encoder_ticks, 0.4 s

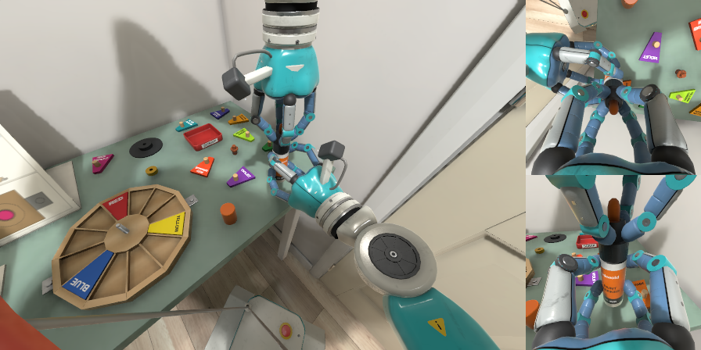R joints -4 -4 -37 92 -119 18 -113, 384 92 873, 61 79 -12, 52 -50 -69, 37, tips 0 -25 122, 25 0 122, 0 25 122, -26 0 122. L joints 79 39 -87 107 -98 74 -158, 388 96 931, -1 -3 -100, -46 89 -2, 14, tips 0 14 122, 14 0 122, 0 -13 122, -14 0 122. Torso joints 518. Base. Head 23 49. Camera 148 30 1109, 61 26 -75, 39 -92 0
2003,2007,1627,3093,691,2257,764,37,0,-25,122,25,0,122,0,25,122,-26,0,122,2951,2488,1062,3270,929,2885,255,14,0,14,122,14,0,122,0,-13,122,-14,0,122,518,0,0,2048,2309,2602

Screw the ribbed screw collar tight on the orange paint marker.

2004,2007,1627,3092,690,2257,764,22,0,-5,112,-7,6,103,3,-7,103,4,6,104,2953,2488,1062,3274,928,2887,254,16,0,16,122,16,0,122,0,-15,122,-16,0,122,518,0,0,2048,2308,2602
